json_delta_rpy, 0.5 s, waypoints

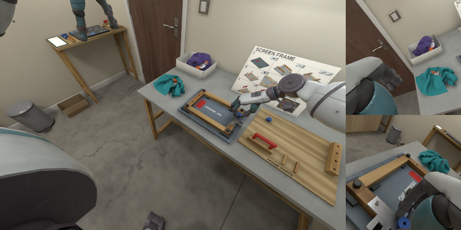R 755 -104 65, 0 -1 -100, 0 100 -1, 16, tips 21 40 153, 34 76 154, 9 77 154. L 541 516 446, 0 0 -100, -100 0 0, 119, tips 21 13 152, 30 -130 154, 6 -130 154. Base. Camera 198 34 600, 55 29 -78, 46 -89 0

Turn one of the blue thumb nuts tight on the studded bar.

{"right": {"position": {"x": 0.3, "y": 1.7, "z": 1.3}, "rotation": {"roll": 0.5, "pitch": -0.2, "yaw": -33.7}, "grip": 0.01, "thumb": {"thumb_x": 2.1, "thumb_y": 11.4, "thumb_z": -3.5}, "index": {"index_x": -1.2, "index_y": -6.1, "index_z": -1.8}, "middle": {"middle_x": -0.5, "middle_y": -5.0, "middle_z": -2.4}}, "left": {"position": {"x": -0.2, "y": 0.7, "z": -0.1}, "rotation": {"roll": 0.1, "pitch": 0.0, "yaw": 0.0}}, "base": {"forward": 0.2, "left": 0.1, "turn_left": 0.0}}
